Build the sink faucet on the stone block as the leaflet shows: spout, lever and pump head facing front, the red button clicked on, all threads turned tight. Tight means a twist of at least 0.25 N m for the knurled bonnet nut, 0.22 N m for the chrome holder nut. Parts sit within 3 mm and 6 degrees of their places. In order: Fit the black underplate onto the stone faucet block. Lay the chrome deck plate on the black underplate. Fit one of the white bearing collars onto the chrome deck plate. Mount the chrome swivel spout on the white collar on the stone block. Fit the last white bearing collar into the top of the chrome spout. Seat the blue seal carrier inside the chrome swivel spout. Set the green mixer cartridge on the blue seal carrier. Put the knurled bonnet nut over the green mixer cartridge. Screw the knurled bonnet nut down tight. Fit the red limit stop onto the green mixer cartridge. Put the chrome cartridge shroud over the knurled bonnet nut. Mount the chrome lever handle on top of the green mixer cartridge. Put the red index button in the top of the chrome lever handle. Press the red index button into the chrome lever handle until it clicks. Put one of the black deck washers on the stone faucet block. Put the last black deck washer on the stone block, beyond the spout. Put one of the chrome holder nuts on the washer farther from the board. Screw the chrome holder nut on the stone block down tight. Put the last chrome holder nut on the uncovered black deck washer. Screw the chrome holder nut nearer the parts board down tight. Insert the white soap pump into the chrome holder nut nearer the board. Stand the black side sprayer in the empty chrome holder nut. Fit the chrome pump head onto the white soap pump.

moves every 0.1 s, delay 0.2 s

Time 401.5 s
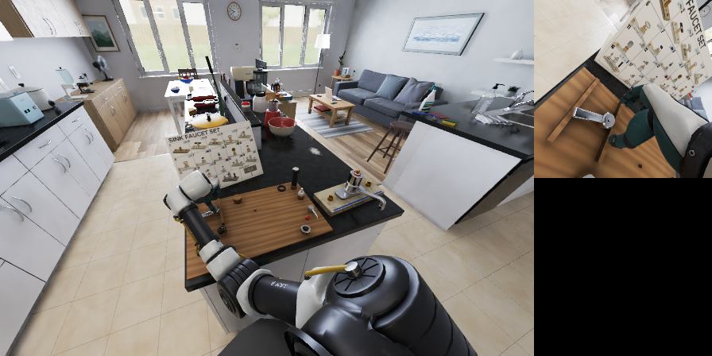C539 R441639384519598507465500594065t515506625i524586625m506586625r490540566l478539559e483618297 E458538

R500516498t500504500
R500511499t500504500m500498500
R500505499i500498500m500498500
Rt500508500i500495500m500496499r500500498l501500498
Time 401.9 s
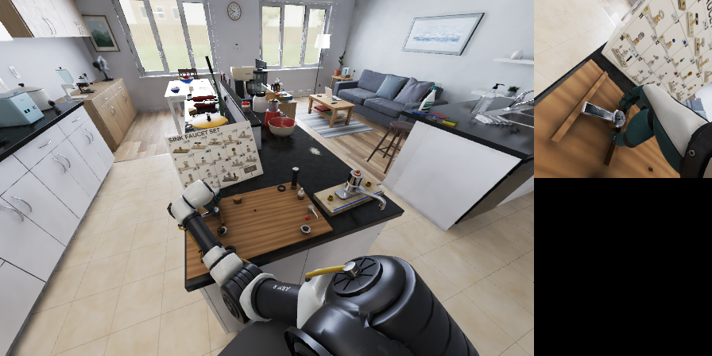C539 R441647383520598508464500593055t515511625i524581625m506581626r490540566l478539559e485620295 E458538

Rt500502500i500499500m500499500r499500500l501500500
Rt500499500i500501500m500501500
Rt500497500r500500501
Rt500504500i500495500m500495500
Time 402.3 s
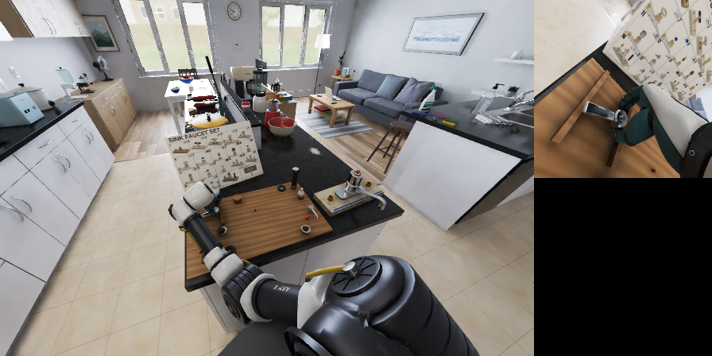C539 R441648383520598508464500593047t515516625i524578625m506578625r490540565l479539559e485620295 E458538

Ri500495500m500495500
Ri500495500m500495500
Rt500505500i500495500m500495500
Rt500504500i500495500m500495500
